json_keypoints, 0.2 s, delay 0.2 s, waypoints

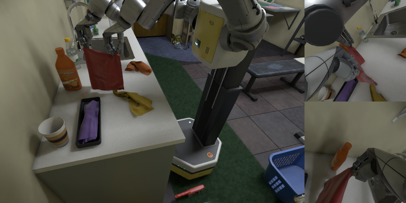R 731 -132 1175, 1 -1 -100, 81 -59 1, 0, tips 19 50 131, 24 62 135, 6 57 134, -11 56 131. L 595 -31 1175, 1 -1 -100, -83 55 -1, 0, tips 18 -47 132, 24 -61 135, 6 -59 134, -11 -56 131. Base. Camera 641 734 1505, -23 -72 -66, -96 28 3
{"right": {"points": [729.4, -131.5, 1294.5, 722.8, -126.4, 1174.4, 739.0, -138.1, 1174.7], "thumb": [18.7, 50.1, 131.4], "index": [24.3, 62.1, 134.9], "middle": [6.1, 56.5, 133.6], "ring": [-11.3, 55.6, 131.3]}, "left": {"points": [593.7, -30.6, 1294.6, 586.6, -26.0, 1174.4, 603.3, -37.0, 1174.7], "thumb": [18.1, -46.6, 132.0], "index": [24.2, -61.2, 134.6], "middle": [6.1, -58.6, 134.4], "ring": [-11.4, -56.2, 131.1]}, "base": [0.0, 0.0, 0.000]}

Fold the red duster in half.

{"right": {"points": [702.4, -155.1, 1274.5, 695.1, -149.6, 1154.5, 711.5, -161.3, 1154.6], "thumb": [18.8, 57.3, 128.1], "index": [23.6, 54.2, 131.5], "middle": [6.1, 56.9, 132.9], "ring": [-11.4, 56.5, 131.3]}, "left": {"points": [565.9, -53.8, 1274.6, 558.9, -49.2, 1154.4, 575.7, -60.1, 1154.7], "thumb": [18.0, -56.2, 128.8], "index": [23.1, -54.1, 132.0], "middle": [6.6, -56.8, 133.0], "ring": [-11.4, -56.1, 131.1]}, "base": [-0.1, 0.0, 0.000]}
